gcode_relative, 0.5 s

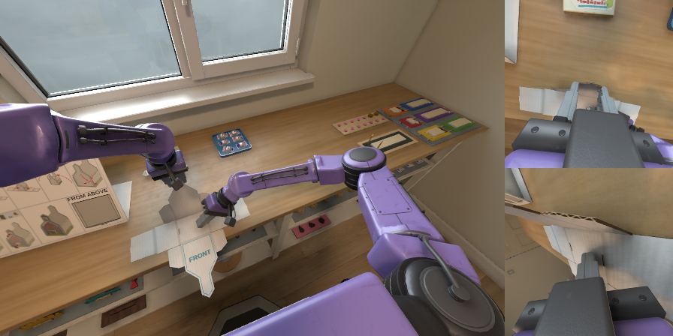R 447 52 15, -6 75 -66, 6 -66 -75, 0. L 554 88 140, 23 2 -97, 8 -100 0, 35. Base. Head -19 49. Camera 122 -26 623, 62 -21 -75, -33 -95 0

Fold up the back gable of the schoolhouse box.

T2 G91 G1 X-79.6 Y-6.3 Z1.5 A0.7 B-5.8 C-0.2 S30.0
